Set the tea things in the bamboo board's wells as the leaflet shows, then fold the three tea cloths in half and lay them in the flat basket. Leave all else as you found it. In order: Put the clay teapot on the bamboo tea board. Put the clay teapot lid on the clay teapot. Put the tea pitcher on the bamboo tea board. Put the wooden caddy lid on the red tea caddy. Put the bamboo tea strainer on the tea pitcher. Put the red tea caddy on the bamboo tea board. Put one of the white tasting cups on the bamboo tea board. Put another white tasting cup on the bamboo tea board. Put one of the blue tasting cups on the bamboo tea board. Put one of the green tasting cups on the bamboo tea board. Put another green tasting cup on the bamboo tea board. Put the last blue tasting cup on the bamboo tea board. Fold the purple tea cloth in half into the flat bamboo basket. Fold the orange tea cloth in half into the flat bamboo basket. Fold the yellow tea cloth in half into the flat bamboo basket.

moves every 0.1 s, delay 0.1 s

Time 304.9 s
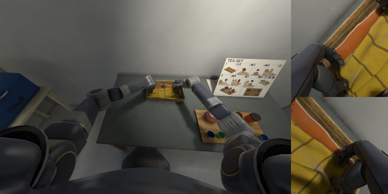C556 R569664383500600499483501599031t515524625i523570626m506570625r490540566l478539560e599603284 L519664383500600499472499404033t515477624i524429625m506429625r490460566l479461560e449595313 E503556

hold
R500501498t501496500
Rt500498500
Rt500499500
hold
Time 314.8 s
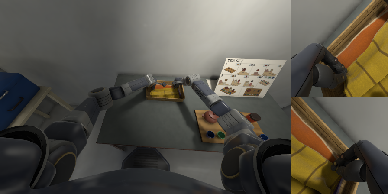C556 R568659387499600501483499599000t517551622i525547625m506546624r490543556l478542551e599600287 L520662387500600501472501404000t515463625i523452625m506453626r490457556l478459551e451594314 E503556

R502483496t498493502i498503501m500504502r500499503l501499503 L500493499
R502483496t497492501i499503501m500505502r500498506l501498505 L499494498499500500500
R502483496i500503501r500498507l501498506 L499494498
R502484496499500500500t497495500i501500500m499503501r500499505l500499505 L499493499
R501487496t497497500l500500502 L500494499
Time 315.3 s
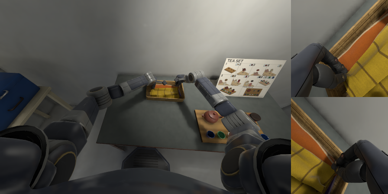C556 R570650385500600501483499599000t516549622i525551626m506547624r490541562l479539556e602598286 L520658387500600500472501404000t515463625i523452625m506453626r490457556l478459551e449593315 E503556

R501490497m499503502r500500499 L500495498
R501495498l500501498 L500497498
Rr500500498
Rt497497500
Rr500500499l501500499
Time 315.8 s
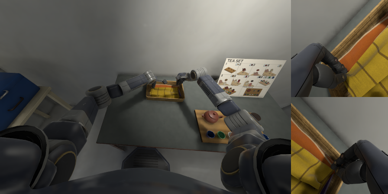C556 R570647384499600500483500599000t515548621i526549625m504546624r490541561l478540556e603598285 L520656386500600500472500404000t515463625i523452625m506453626r490457556l478459551e449592315 E503556

R499500499t497496500i501501500m499504502 L500499499
R501498495501498500500t496490502i502507502m499509503r500500501l501500500 L501495499
R502495491503497500500t496480502i502516503m498518504r500500502l500499502 L502491498
R505491485504495501500t496473502i501521502m499523504l500499504 L503488497
R507488480505493502500t499479501i500517501m500519501r500500502e514504477 L503487497e500492505
R508487477505491502500t501489500i498510498m501511499r500500502 L504487497
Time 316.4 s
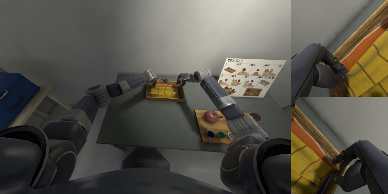C556 R572643379498600505476494597030t512524623i528569628m503568627r490541563l479539559e607599278 L521651386500600500472501404000t515463625i523452625m506453626r490457556l478459551e449590316 E503556

R507487476506490502500t502497501m502504499r500500502 L504487498
R508486476506491503500i498500498 L505486498
R508486476505491503500i499500499r500499501 L505486497
R508486476505491502500i499500499m501499499 L505485496
R508486477506491502500t501501500 L506484497
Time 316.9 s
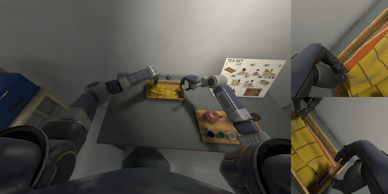C556 R577635366492598516460483590037t513521624i525572626m505572626r490540566l479539559e612603262 L524643385500600500472500404000t515463625i523452625m506453626r490457556l478459551e449587317 E503556

R507487478505491502500e505502476 L506485497
R507489480504492502500t501501501i499499500m501500500e504501479 L506486496
R505492484503494502500e502501485 L506485497
R503495490502496501500 L507484497
R501498495501498500500 L507485497
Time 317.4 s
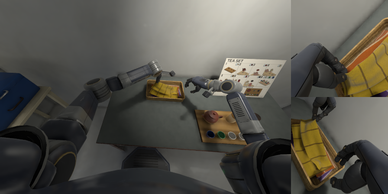C556 R580629358487597522450474583035t514522625i524571626m506572626r490540566l479539559e613604252 L528635383500600500472500404000t515463625i523452625m506453626r490457556l478459551e451583319 E503556

L506485497
L506485497
L506486496
L506488497e504490503
L504490498
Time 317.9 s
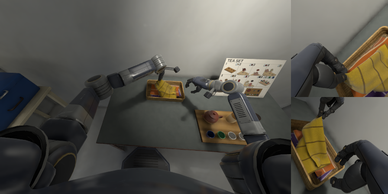C556 R580629357486597522449474582035t514522625i524571626m506572626r490540566l479539559e613604252 L532627382500600500472500404000t515463625i523452625m506453626r490457556l478459551e453579320 E503556

L502495498
hold
hold
L499500499
hold
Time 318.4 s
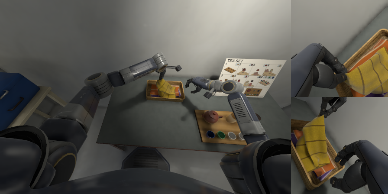C556 R580629357486597522449474582035t514522625i524571626m506572626r490540566l479539559e613604252 L532625382500600500472500404000t515463625i523452625m506453626r490457556l478459551e454579321 E503556

hold
hold
R500499499
R500496499e500496500 L499496499e501496500
R499491499e500491500 L499490499e501490500
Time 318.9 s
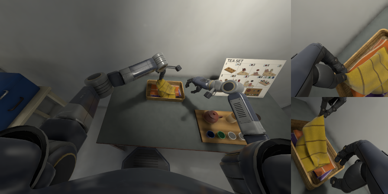C556 R580629357486597522449474582035t514522625i524571626m506572626r490540566l479539559e613604252 L532625382500600500472500404000t515463625i523452625m506453626r490457556l478459551e453579321 E503556

R499485499e500485500 L500485499e501484500
R499480499e500481500 L499480499e501480500
R499475499e501477501 L499475499e501477501
R499474499e502477501 L499475499e501476501
R500477499e501479501 L499478499e501478500
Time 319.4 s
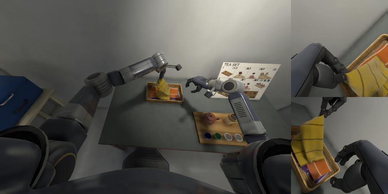C556 R580627357486597522449474582035t514522625i524571626m506572626r490540566l479539559e614604252 L532624382500600500472500404000t515463625i523452625m506453626r490457556l478459551e454578321 E503556

R500480499e500480500 L499480499e501480500
R499481499e500480500 L500480499e501480500
R499482499e500480500 L500481499e501480500
R500481499e500480500 L499481499e501480500
R500480499e500480500 L499481499e501480500
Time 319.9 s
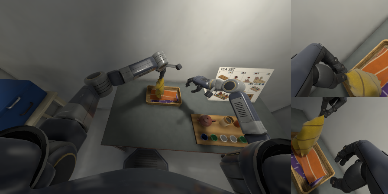C556 R580627357486597522449474582035t514522625i524571626m506572626r490540566l479539559e614604252 L532624382500600500472500404000t515463625i523452625m506453626r490457556l478459551e454578321 E503556

R499480499e500480500 L499480499e501480500
R499480499e500480500 L499480499e501480500
R499481499e500480500 L499481498e501480500
R500481499e500480500 L500481498e501480500
R500480499e500480500 L500480499e501479500
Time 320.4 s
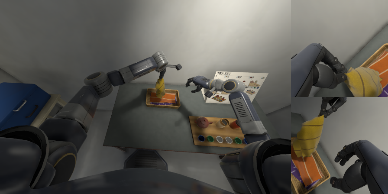C556 R580627357486597522449474582035t514522625i524571626m506572626r490540566l479539559e614604252 L532624382500600500472500404000t515463625i523452625m506453626r490457556l478459551e454578321 E503556

R499480499e500480500 L499480499e501479500
R499481499e500480500 L499481499e501480500
R499485499e499482499 L499485499e501482499
R499491499e498487499 L499491499e501487499
hold
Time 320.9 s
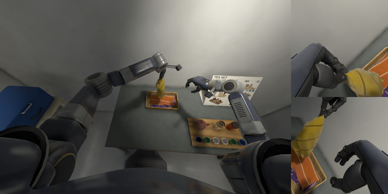C556 R580629357486597522449474582035t514522625i524571626m506572626r490540566l479539559e613604252 L532625382500600500472500404000t515463625i523452625m506453626r490457556l478459551e454578321 E503556

hold
hold
hold
hold
hold
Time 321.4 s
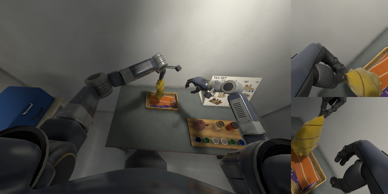C556 R580629357486597522449474582035t514522625i524571626m506572626r490540566l479539559e613604252 L532626382500600500472500404000t515463625i523452625m506453626r490457556l478459551e454579321 E503556

hold
hold
hold
hold
hold
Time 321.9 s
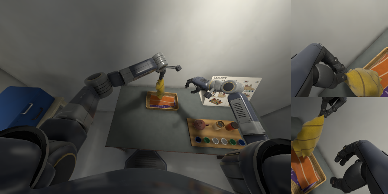C556 R580629357486597522449474582035t514522625i524571626m506572626r490540566l479539559e613604252 L532625382500600500472500404000t515463625i523452625m506453626r490457556l478459551e454579321 E503556

hold
hold
hold
hold
hold
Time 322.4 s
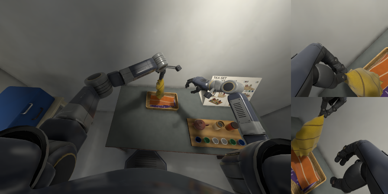C556 R580629357486597522449474582035t514522625i524571626m506572626r490540566l479539559e613604252 L532625382500600500472500404000t515463625i523452625m506453626r490457556l478459551e454579321 E503556

hold
hold
hold
hold
hold
